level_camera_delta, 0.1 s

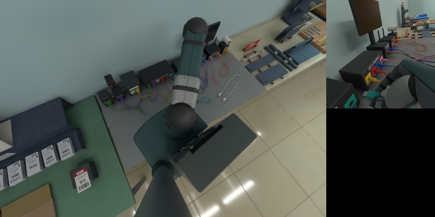R 112 824 574, -43 64 63, 85 5 53, 3, tips 17 34 124, 16 60 126, 7 45 63. Base. Head -38 69. Camera 903, 0 93 36, 100 0 0

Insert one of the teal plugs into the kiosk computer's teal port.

R498504497502500500497t501508498i501491497m500500500
